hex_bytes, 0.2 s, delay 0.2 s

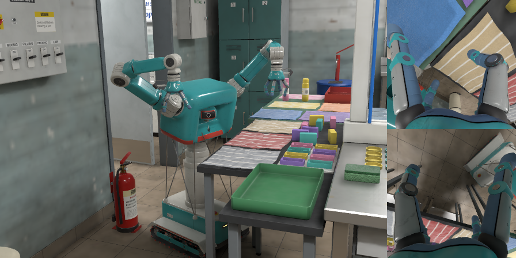R -96 365 1932, 2 100 1, 69 -2 72, 126, tips 0 -73 123, 92 0 112, 0 72 123, -92 0 112. L 425 361 2193, 0 100 1, 91 0 -41, 75, tips 0 44 123, 92 0 112, 0 -44 123, -96 0 109. Base. Camera 509, -1 24 97, 100 3 0

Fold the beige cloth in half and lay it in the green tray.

73983D80A6F77C7770000800800800800800800800800800800800800800800800800800800689800800800800800800800800800800800800800800800
